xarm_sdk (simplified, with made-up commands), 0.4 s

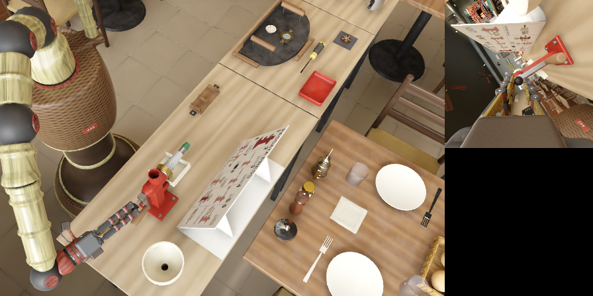R 628 -78 172, -10 99 -10, -47 -14 -87, 20. Base. Camera 1095 -172 1328, -35 35 -87, 63 77 5
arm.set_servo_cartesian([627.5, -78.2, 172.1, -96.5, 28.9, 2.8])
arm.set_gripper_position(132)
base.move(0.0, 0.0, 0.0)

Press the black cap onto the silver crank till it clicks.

arm.set_servo_cartesian([624.4, -73.1, 172.3, -96.5, 28.9, 2.8])
arm.set_gripper_position(57)
